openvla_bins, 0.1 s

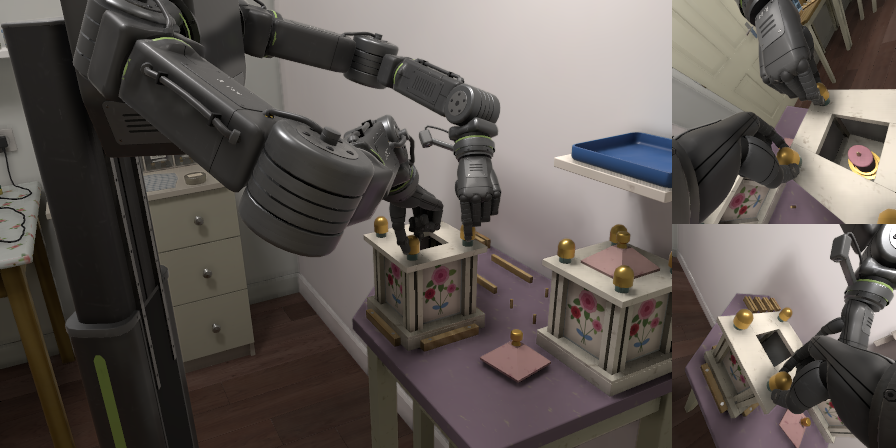R 115 31 912, 4 93 36, 67 -29 68, 8, tips 10 26 103, 13 57 105, 5 36 58, -8 33 52, -18 33 47. L 213 10 950, 7 91 40, 10 -40 91, 8, tips 14 -26 104, 14 -56 105, 6 -37 56, -8 -33 51, -18 -33 46. Base. Camera 555, -6 -93 -37

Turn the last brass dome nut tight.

128 128 128 126 107 121 31 128 127 128 128 129 128 128 128 128 128 128 128 128 128 128 129 128 128 126 107 119 28 128 129 128 128 128 128 128 128 128 128 128 128 128 128 128 128 128 128
